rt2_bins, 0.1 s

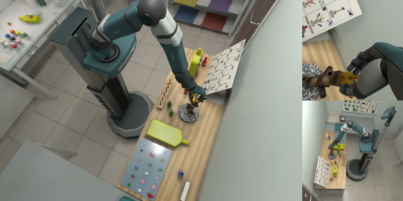R 585 31 260, 2 -23 -97, 93 36 -6, 32, tips 15 23 125, 21 70 126, 4 71 126. Base. Camera 550 -421 1163, -21 35 -91, 91 41 -6

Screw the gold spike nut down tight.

0 127 128 126 104 110 157 167 128 128 128 128 128 128 128 128 128 128 128 128
